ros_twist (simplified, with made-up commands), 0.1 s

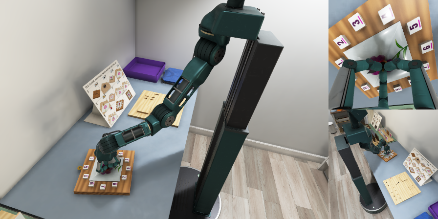R 445 306 37, 1 0 -100, -73 68 -1, 8, tips 0 -12 135, 10 6 135, -11 6 135. Base. Camera 118 841 857, 12 -79 -60, -97 -21 9

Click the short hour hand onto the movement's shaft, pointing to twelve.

twist: {linear: {x: 0.000, y: 0.000, z: 0.064}, angular: {x: 0.00, y: 0.00, z: 0.00}}
gripper: {position: 0.000}
thumb: {thumb_x: 0.000, thumb_y: 0.000, thumb_z: 0.000}
index: {index_x: 0.000, index_y: 0.000, index_z: 0.000}
middle: {middle_x: 0.000, middle_y: 0.000, middle_z: 0.000}
cmd_vel: {linear: {x: 0.000, y: 0.000}, angular: {z: 0.00}}
